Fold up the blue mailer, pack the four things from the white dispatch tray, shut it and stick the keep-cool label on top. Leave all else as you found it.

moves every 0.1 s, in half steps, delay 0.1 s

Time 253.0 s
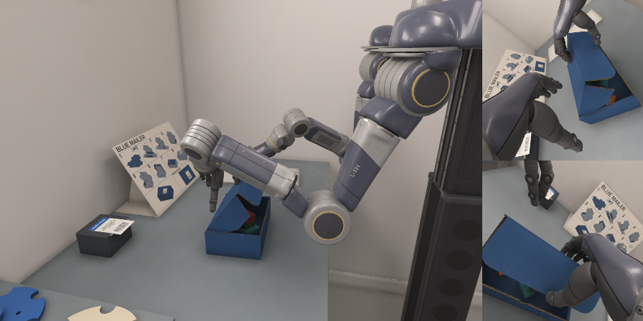C520 R509604475490599502402490519074t515503624i521591625m504591625r488591622l472593608e600595500 L483594437498600505490505401096t515512623i520395625m504394625r487397622l472397602e540583393

L470510537488510496500
Rm500498500 L471532557
L470548572
Ri501498501 L470558579
L471560580
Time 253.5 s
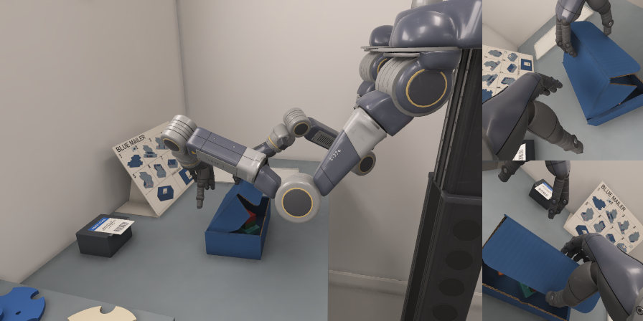C520 R509604475490599502402490519073t515503624i521591625m504591625r488591622l472593608e600595500 L474604453500600499485499401096t515512623i521394624m504394625r487393622l472396602e532577400

L478566570
L489574557
L502588541
Ri499499500 L513592527
L519574516
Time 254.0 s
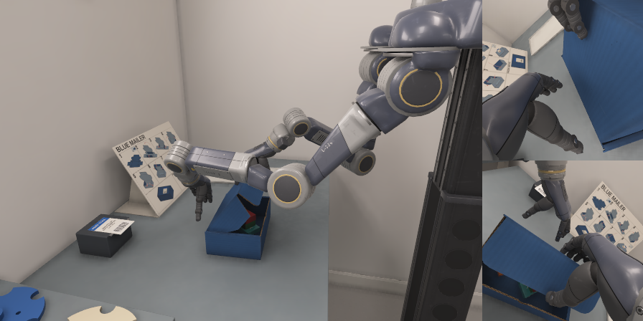C520 R509604475490599502402490519073t515503624i522591626m504591625r488591622l472593608e600595500 L472626467500600499485499401096t515512623i521394624m504394625r487393622l472396602e532576407

L521550508
L513524502
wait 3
Ri500499499
L504498502
L504496502
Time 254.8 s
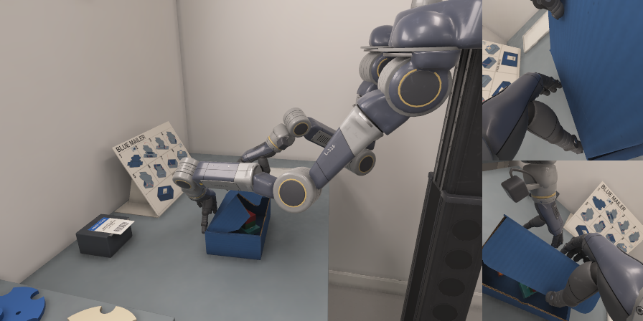C520 R509604475490599502402490519073t515503624i521591625m504591625r488591622l472593608e600595500 L474633468500600500486500401096t515512623i521394624m504394625r487393622l472396602e535578408

hold
L503498499
hold
Ri500499501
hold
Rm499499501
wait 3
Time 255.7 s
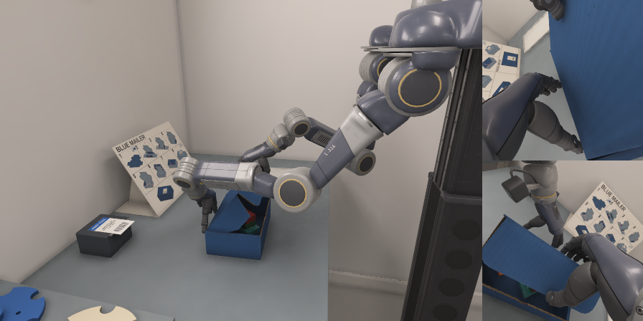C520 R509604475490599502402490519073t515503624i521591626m504591625r488591622l472593608e600595500 L474633469500600500485500401096t515512623i521394624m504394625r487393622l472396602e535578408

Rm500498499
hold
hold
Rm501499500
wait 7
R503502499499500497500
R493510501496500480500 L506498496
R486520502494498468500i500499499 L509498496500498500500
R491524500497498483500 L506500496
R501528498501500503500
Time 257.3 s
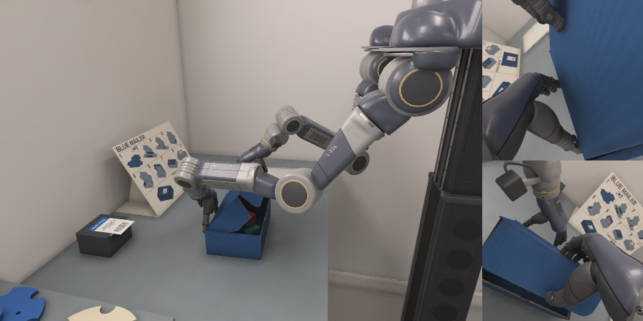C520 R508606475503600499402503519073t515503624i521590625m504591625r488591622l472593608e593594500 L475632468500600500486500401096t515512623i521394624m504394625r487393622l472396602e535579407

R505530498502500510500
R506532501501500512500t500502501
R506532501501500512500i500500501m499499500
R504530500504500511500
R504520500t500503500
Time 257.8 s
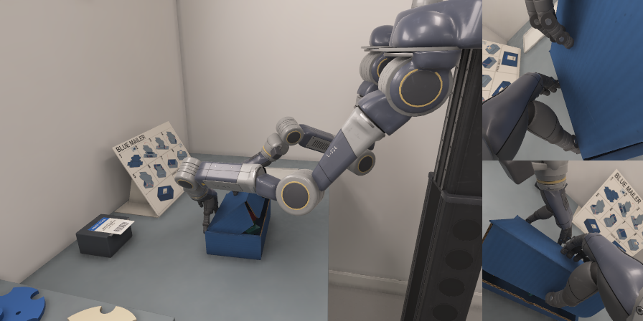C520 R507614475494600501402494519075t515501624i521591625m504591625r488591622l472593608e602596500 L475633468500600500486500401096t515512623i521394624m504394625r487393622l472396602e536579407

R504510500499500502500
Rt500503500
hold
Rt499503500i500498500
Rt499504500m501498500
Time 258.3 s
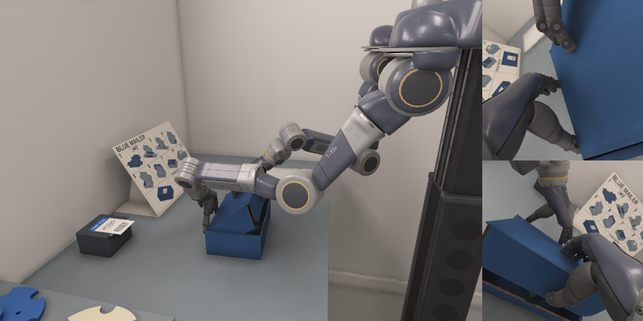C520 R507616475492600501402492519075t515502624i521591625m503592625r488591622l472593608e604596500 L475633468500600500486500401096t515512623i521394624m504394625r487393622l472396602e536579407

Rm501498501
hold
Rm501497501
Ri500498501
hold
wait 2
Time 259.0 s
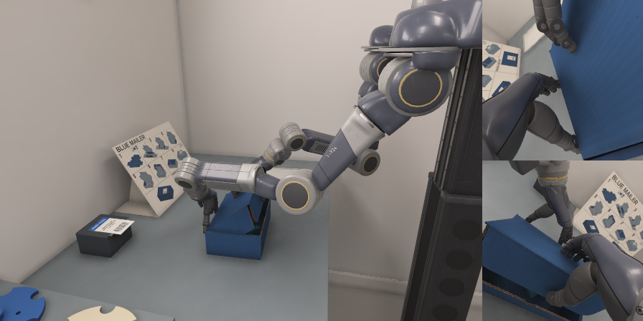C520 R507616475492600501402492519073t515503624i521591626m504591625r488591622l472593608e604596500 L475633468500600500486500401096t515512623i521394624m504394625r487393622l472396602e536579407

Rt500502501
Ri499498500m500496500
hold
Li499500500
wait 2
R510514498503500508500t500502500 Li501500500
R517526497504500515500i500498499 Li501500500
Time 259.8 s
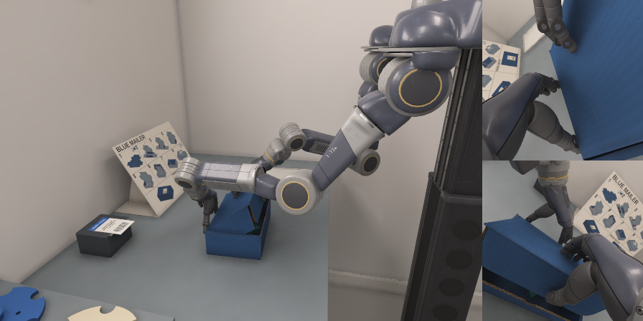C520 R507616475492600501402492519073t515503625i521590626m504591625r488591622l472593608e604596500 L475633468500600500486500401096t515512623i520394624m504394625r487393622l472396602e536579407

R520530496503500513500t500502499
R518530496501500503500t500498499i500503499m500501500r500504500l500503499
R513528497496500482500t500497499i500504500m500502500
R505524498494500463500t500496500i500505501l500503499
R500520500494500459500m500502501
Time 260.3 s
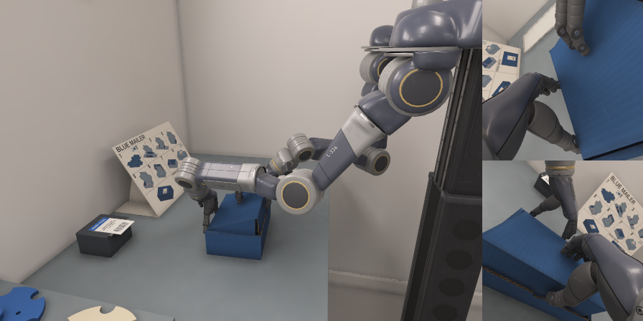C520 R511622474489599502402489519075t515502624i521592625m504592625r487594622l472595607e611596500 L475632468500600500486500401096t515512623i521396625m504394625r487393622l472396602e536579407

R497518501493500465500 Li500498499
R500512500495500479500m500503501
Ri500499500m500504501
R504502500499500497500 Li500497499
Rm500504500
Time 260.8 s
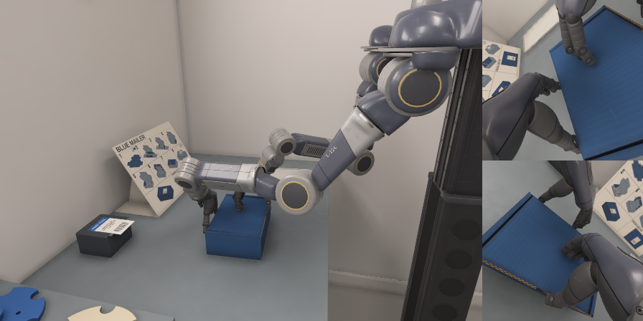C520 R511625474513599497403513519080t515499624i521595626m504593625r487595622l472596607e599595500 L475633468500600500486500401096t515512623i521397625m504394625r487393622l472396602e536579407

hold
Li501497499
hold
R502498501 L499494497500498500500i500499500
R502470501m500504501 L487466482503488499500
R500442500t500505500i500497499m500497500r500496500l500497501 L473434464506476501500
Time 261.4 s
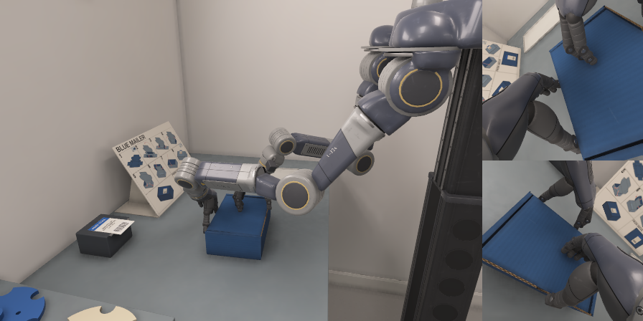C520 R511625474514599497403514519081t515499624i521594626m504596625r487595622l472596607e598595500 L475631467500600500488500401096t515512623i521394624m504394625r487393622l472396602e536579406

R501440503501490503500t500513500i500489500m500489500r500488500l500489502 L477422448508464502500
R500454509501478503500i500489500r500488500l500490502 L486428439511454501500t500491501i500508501m500504500r500504500l500502502
R496472516498470504500t500512500i500487500m500488500r500488500l500488501 L488444438513450504500t500483501i500516501m500512500r500512500l501508505
R495484520497462505500t500511500i500488500m500488500r500488500l500486500 L488460440515450510500t500484501i500515501m500512500
R496492522499458506500t500510500i500488500m500488500r500488500l500487500 L487474442515452514500t500487500i500512500m500512500r500511500
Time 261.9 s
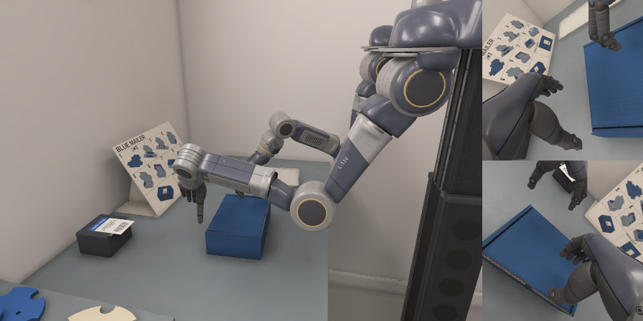C520 R510613477512599499401512501054t515513624i521580625m504583625r488581622l472582609e596595501 L468613452495599510527511404082t515501624i521406625m504401625r487401622l472400605e547587398

R495496524500458504500t500509500i500488500m500488500r500488500l500488500 L485486441515452519500t500487500i500512500m500512500r500511500l500508503
R496496522500458504500t500509500i500488500m500488500r500488500l500494500 L485492441514452521500t500486500i500512500m500512500r500511500l500508503
R496496522499458506500t500509500i500495500m500489500r500495500l500495500e494498517 L487494442514452521500t500486500i500512500m500512500r500511500l500508502
R496494522499458506500t500508500i500495500m500494500r500495500l500496500 L485496441515452519500i500510500m500512500r500511500l500513501
R495494524499460506500t500504500m500496500 L486496444517454520500t500498500i500505500m500511500r500512500l500512500
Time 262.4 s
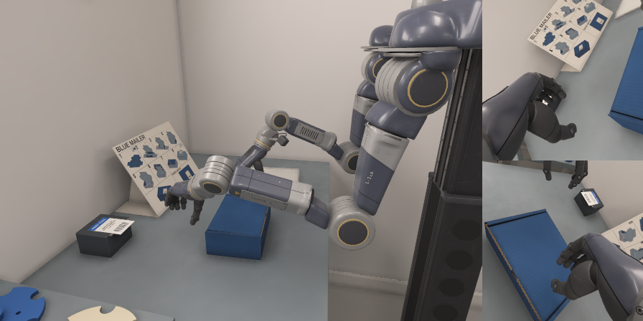C520 R508611483506600502408507461023t515527624i521565626m504565626r487565622l472568609e595594504 L463610436471594517563532430044t515481624i521424625m504419625r487417622l473413609e566594396

R496494522499458506500t500500499i500498500m500499500 L485496445516454521500t500499500i500504500m500505500r500505500l500511500
R496494522500458504500t501506498i500495499m500497499 L484496443514452521500t500502500i500501500m501500500r500505500l500505500
R496494522500458504500t500502500i500499500m500499500 L485496445514452521500t500492498i500506499m500501499l500503500
R496496522497460505500t500505499i500497499m500498499 L485496445514452521500t500499500i500501500m500502500
R496496521498464504500t501510498i500495499m500497499 L487496451513458518500t500494499i500504499m500503499
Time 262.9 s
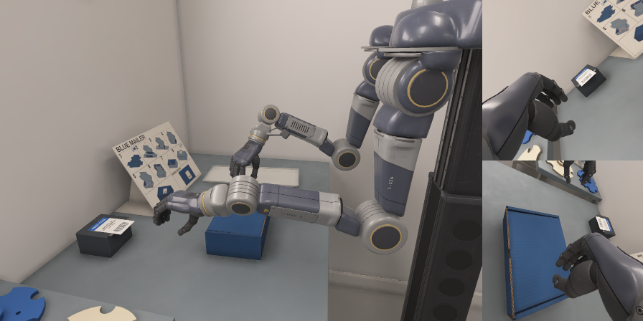C520 R506610489500600503431502428013t515533624i521560625m504562625r488563622l472565609e589592508 L457609420447584512579554470033t515477624i521431625m504427625r487427622l473426609e580596397

R496494516500468504500t500499501i500502500m500501500 L488496461513464515500t501486497i500507498m500505499
R497496514500474504500 L490498466509470513500t500501500i500498500m500501500
R500498509499486502500 L494498481504482509500
Lt499510502m500498501
hold
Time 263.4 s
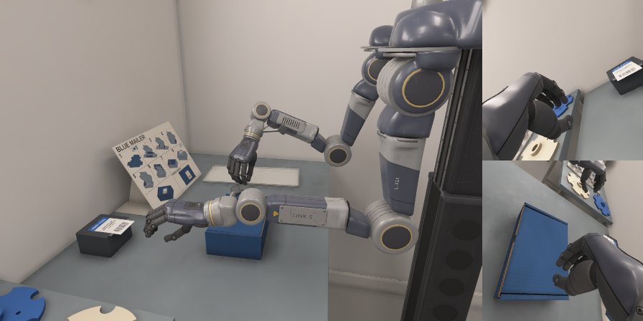C520 R505609493497600501449499414015t515532624i521562625m504562625r488563622l472565609e585591511 L453608412436577503576564495030t515475623i521430625m504429625r487428622l473426609e583596397

L503498499
hold
hold
R503500499
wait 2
R503498499
B504499494
B514495479
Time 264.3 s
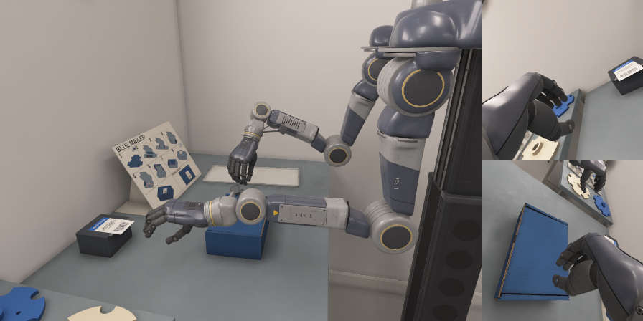C520 R505609493497600501448500414015t515532625i521562625m504562625r488563622l472565609e586591511 L453608412436577503576564495034t515478624i521429625m504429625r487428622l473426609e583596397

B525490462
B531486452
B531487452
L502498505500500500500 B525490463
B512495481
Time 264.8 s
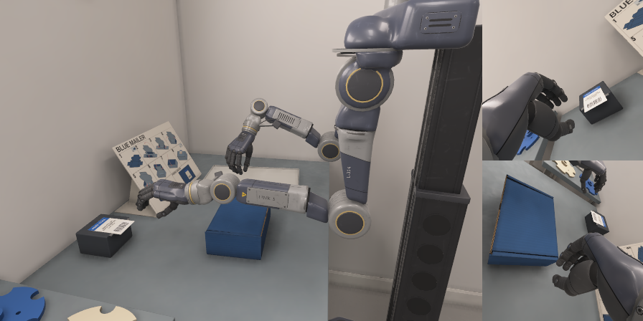C520 R501610522498600501435499424015t515532625i521562625m504562625r488563622l472565609e584591526 L436609450438577513575564483034t515478624i521429625m504429625r487428622l473426609e563596414

hold
hold
hold
L494504504
hold
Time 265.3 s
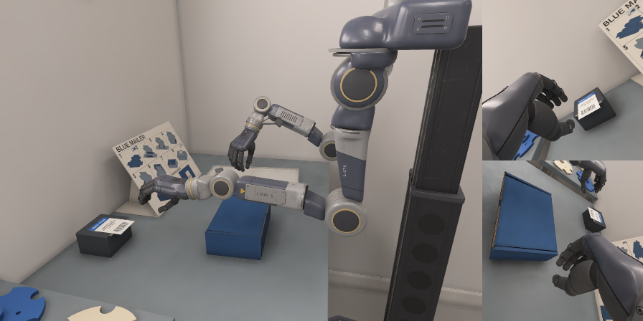C520 R503609521497600502435500424015t515532625i521562625m504562625r488563622l472565609e585591526 L438607450437576515574564483034t515478624i521429625m504429625r487428622l473426609e563596414

hold
hold
hold
hold
L473516504
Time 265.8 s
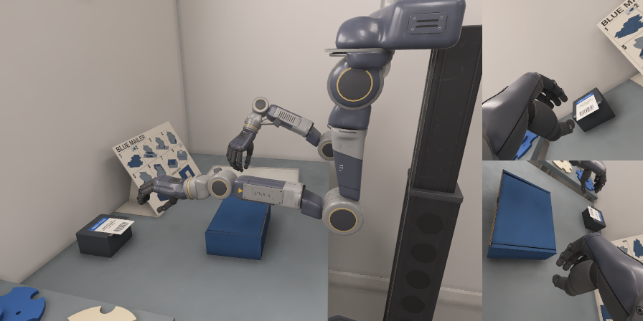C520 R502609521497600502435500424015t515532625i521562625m504562625r488563622l472565609e585591526 L438608450437577514575564483034t515478624i521429625m504429625r487428622l473426609e563596414

L443534512
L434538512
L442534509
L467518504
L493504501
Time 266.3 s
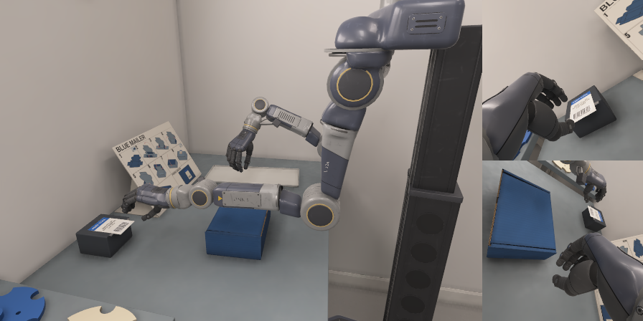C520 R502609522497600502435500424015t515532625i521562625m504562625r488563622l472565609e585591526 L423617453438577514575564482034t515478624i521429625m504429625r487428622l473426609e549595419

hold
hold
L483520503
L465542507
L462544508
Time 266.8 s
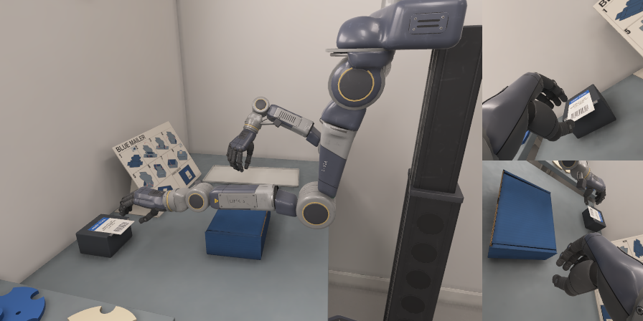C520 R502609522497600502435500424015t515532625i521562625m504562625r488563622l472565609e585591526 L419621454437577514575564482034t515478624i521429625m504429625r487428622l473426609e545594420

L468538506
L475528505
L482520504
L490510502
hold
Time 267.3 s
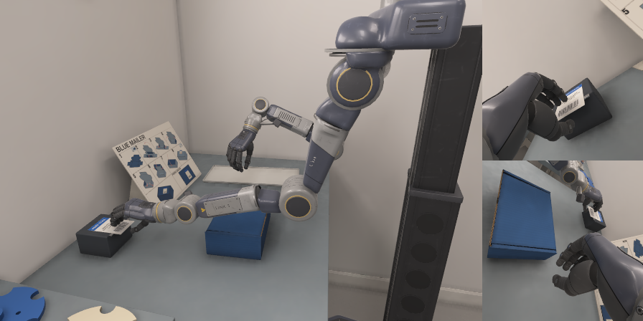C520 R502609522497600502435500424015t515532625i521562625m504562625r488563622l472565609e585591526 L413629456437577514575564482034t515478624i521429625m504429625r487428622l473426609e537591424

hold
Lt500496500i500503500m500504500r500505500l500504500
L502498501t500495500i500504500m500505500r500506500l500505500
Lm500505500r500506500l500505500
Lt500496500i500504500m500505500r500506500l500505500
Lt500497500i500504500m500505500r500506500l500505500
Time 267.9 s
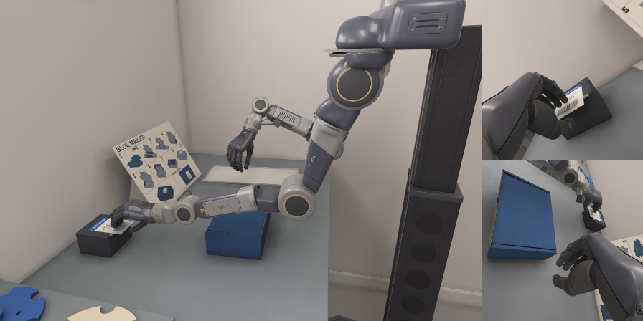C520 R502609522497600502435500424015t515532625i521562625m504562625r488563622l472565609e585591526 L412629456437577514575564483025t515473624i521433625m504434625r487434622l472431609e537591424

Lt500497500m500505500r500506499l500505500
Lt500496500i500504500m500505500r500506499l500505500
Li500504500m500505500r500506500l500505500
Lt500496500m500505500l500505500
Lt500496500i500504500m500505500r500505500l500505500
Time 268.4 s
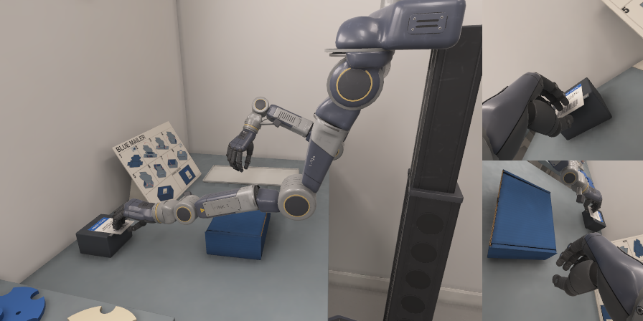C520 R502609522497600502435500424015t515532625i521562625m504562625r488563622l472565609e585591526 L412629456437577514575564483013t515468624i521439625m504441625r487443622l472439609e537591424

Lt500496500i500504500m500505500r500505500l500505500
Lt500496500i500504500m500505500l500506500
Lt500495500i500504500m500500499
Lt500499500i500504500m500500499
Li500504500
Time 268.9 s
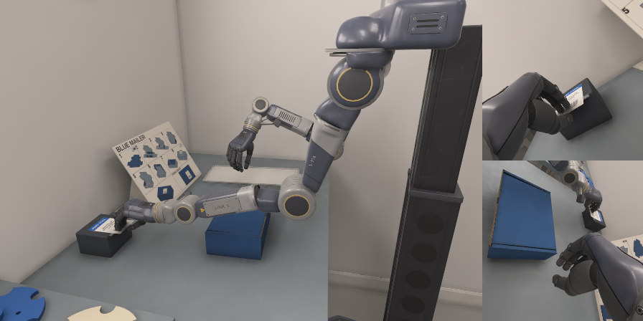C520 R502609522497600502435500424015t515532625i521562625m504562625r488563622l472565609e585591526 L413629456437577514575564482007t515466625i521444625m504444626r487449622l472447609e537591424

Li500505500
Lt501489497i500502499m500502499r500501500l500501500
Lt502475491i500508496m500506498
Lt504462482i499514492m501509495
Lt503469486i499513494m501508496r501505498
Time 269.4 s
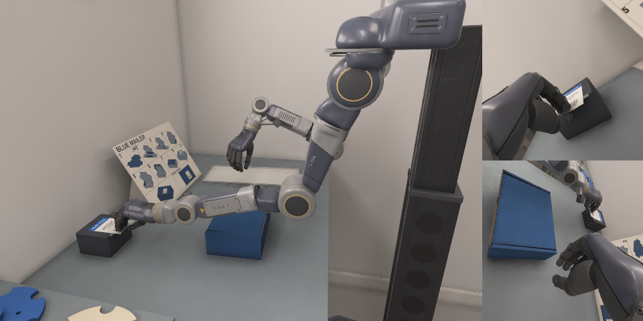C520 R502609522497600502435500424015t515532625i521562625m504562625r488563622l472565609e585591526 L413629456437577514574564483004t515465625i521447625m504445625r487449622l472448609e537591424

L500504500t503475489
L498498499i499514494m500508496r502508496
L498482499t503476489i499515493m500508496
L498470499t503474488l500501500
L500460500t503474487i498516492r501506497
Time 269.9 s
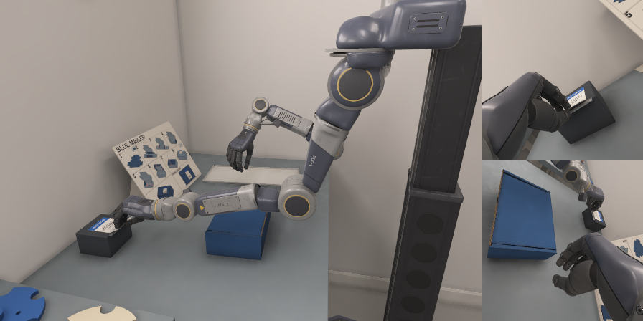C520 R502609522497600502435500424015t515532625i521562625m504562625r488563622l472565609e585591526 L412625456437576514574565482000t515458623i522448625m504447624r488451621l472448609e537591423

L503448499t503474487i497517492m500507497r500501499
L505438498
L513432497t504473486m501510495
L522426496t506472486i498518491m501511495
L535420493
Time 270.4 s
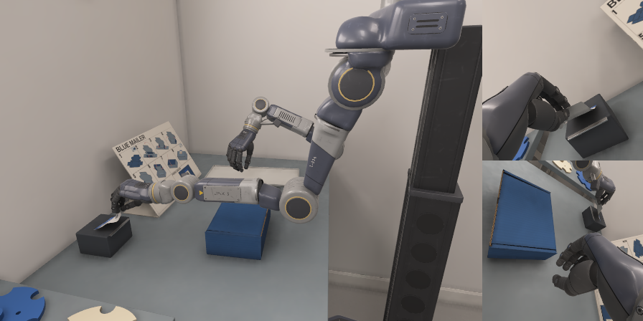C520 R502609522497600502435500424015t515532625i521562625m504562625r488563622l472565609e585591526 L413609456437577514575564483000t514457622i520448625m504446625r488453619l472449609e540592420

L543422490i499520490
L532452494
L513484497
hold
hold
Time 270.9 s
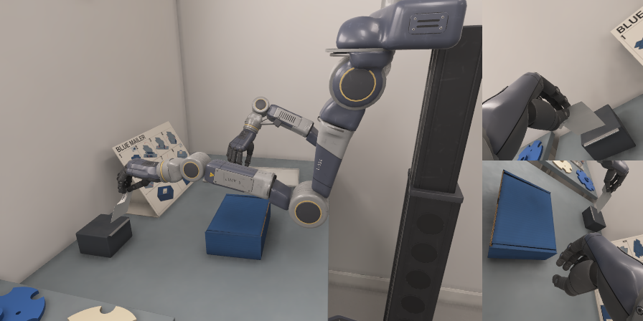C520 R502609521497600502435500424015t515532625i521562625m504562625r488563622l472565609e585591526 L420596454437577514575564482000t514457623i521448625m504446625r488453619l472449609e543593419

hold
R503498499 L547498514
L591498528
L607498531500498500500
L605498532
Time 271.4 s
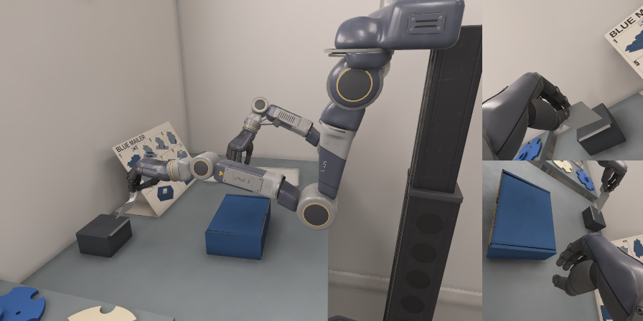C520 R502609521497600502435500424015t515532625i521562625m504562625r488563622l472565609e585591526 L432597458437577514575564483000t514457623i521448625m504446625r488453619l472449609e556596417

L604500534500498500500
L604500534
L605500532500498500500
L605500532
L606500533t507473486i498520489m501512494
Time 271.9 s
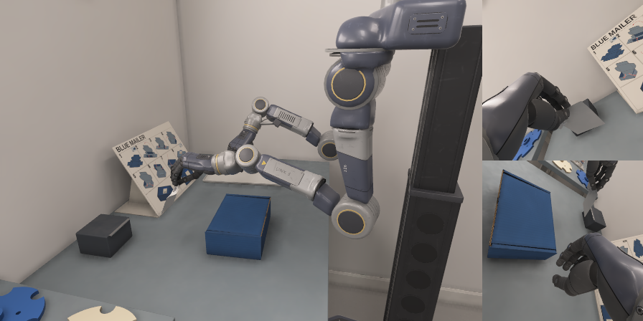C520 R502609522497600502435500424015t515532625i521562625m504562625r488563622l472565609e585591526 L460596466437576513575565484000t514457623i521448625m504446625r488453619l472449609e573595406

L606500533500498500500
L604500534
L604500534
L605502532
L597502530501498498500
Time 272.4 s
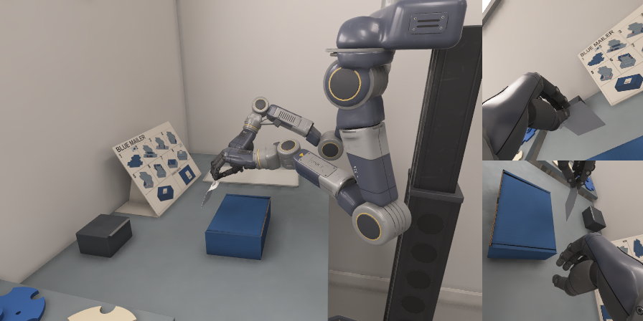C520 R502609522497600502435500424015t515532625i521562625m504562625r488563622l472565609e585591526 L489596475436576513575565485000t514457623i521448625m504446625r488453619l472449609e579592396

L562500520
hold
hold
L501500498
L501502498
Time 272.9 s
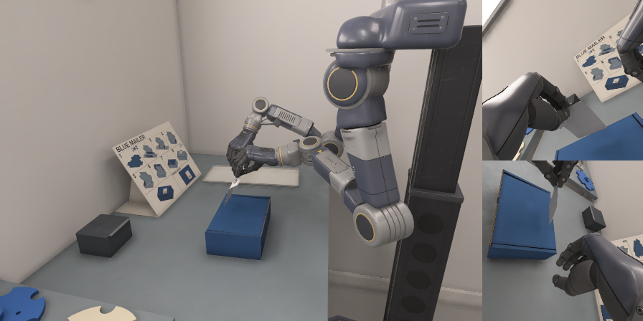C520 R502609522497600502435500424015t515532625i521562625m504562625r488563622l472565609e585591526 L499596479437577512575564486000t514457623i521448625m504446625r488453619l472449609e577592395

L497518501
L495532502
L499536502499500502500
L510534498499500506500t508474486i498521489m501512493
L527532496502500510500
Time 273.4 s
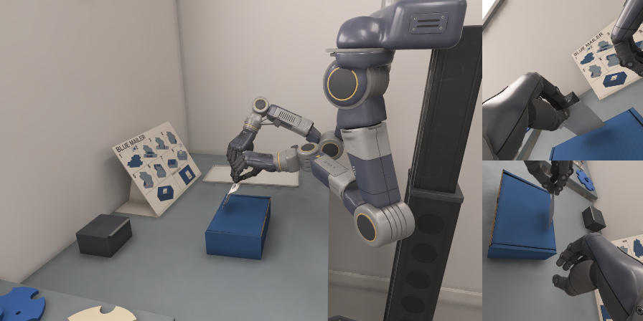C520 R502609522497600502435500424015t515532625i521562625m504562625r488563622l472565609e585591526 L499603479436576512575565486000t514457623i521448625m504446625r488453619l472449609e578592394

L542530492503500513500
L545532491503500513500
L544540493503500513500
L537546494502500510500
L532548494501500507500
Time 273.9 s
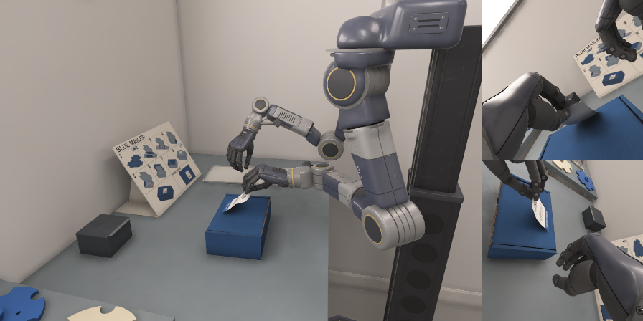C520 R502609522497600502435500424015t515532625i521562625m504562625r488563622l472565609e585591526 L509613477428568514567573487000t516457623i522448625m505447625r488453619l472449609e579590389

L528550494501500507500
R499500493 L524548496501500507500
R491508460 L515530496
R485516423
R481518408
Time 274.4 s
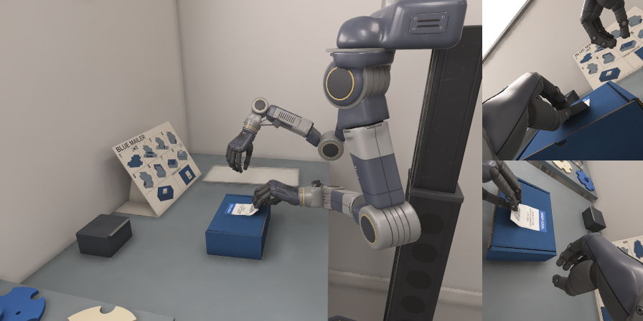C520 R501611516497600502435500424015t515532625i521562625m504562625r488563622l472565609e585591524 L515623476424564514562577488000t516457623i522448625m505447624r488451620l472449609e578590390

R478518406 L499502497t506473487r501503499
R478518406
R479518407
R479520411
R483522422 Lm499509495r500504498
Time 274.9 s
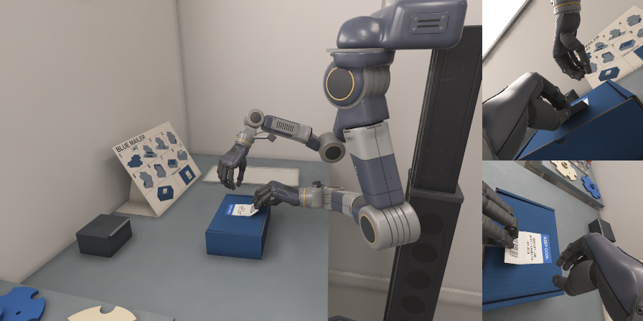C520 R494616490498600502435500424015t515532625i521562625m504562625r488563622l472565609e581591520 L515624476424564514563577488000t516458623i522448625m505448624r488451620l472449609e578590390

R491530446
R497536474
R502540492
R504538497 Lt505479490i498516492m502506497
R503524499 Lt502493497i499505498m501502499r500501499
